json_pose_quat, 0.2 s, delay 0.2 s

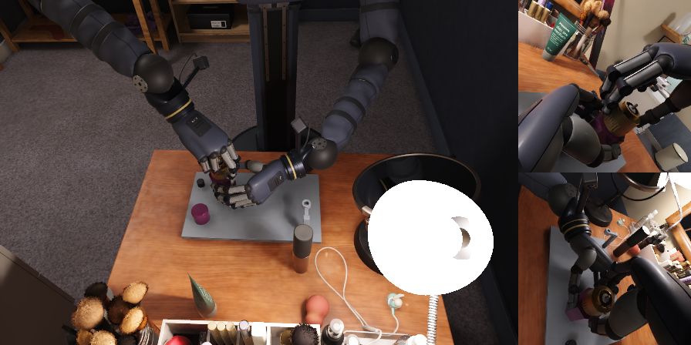R 509 -182 114, 0 0 -100, 66 75 0, 48, tips 15 15 124, 24 79 125, 7 78 125, -10 40 66, -22 39 59. L 511 -179 71, -40 -89 -23, -91 41 0, 46, tips 15 -15 125, 21 -76 125, 4 -76 126, -12 -76 122, -27 -71 109. Camera 991 -106 674, -63 1 -78, 8 100 -5
{"right": {"position": [0.509, -0.182, 0.114], "rotation": [0.002, -0.353, -0.936, -0.001], "gripper": 0.048, "thumb": [0.015, 0.015, 0.124], "index": [0.024, 0.079, 0.125], "middle": [0.007, 0.078, 0.125], "ring": [-0.010, 0.040, 0.066], "little": [-0.022, 0.039, 0.059]}, "left": {"position": [0.511, -0.179, 0.071], "rotation": [0.523, 0.425, -0.657, 0.338], "gripper": 0.046, "thumb": [0.015, -0.015, 0.125], "index": [0.021, -0.076, 0.125], "middle": [0.004, -0.076, 0.126], "ring": [-0.012, -0.076, 0.122], "little": [-0.027, -0.071, 0.109]}}

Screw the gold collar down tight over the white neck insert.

{"right": {"position": [0.510, -0.182, 0.114], "rotation": [-0.001, -0.148, -0.989, 0.000], "gripper": 0.049, "middle": [0.007, 0.077, 0.125], "little": [-0.021, 0.039, 0.059]}, "left": {"gripper": 0.031, "thumb": [0.017, -0.048, 0.117], "index": [0.020, -0.058, 0.121], "middle": [0.004, -0.066, 0.123], "ring": [-0.012, -0.071, 0.121]}}
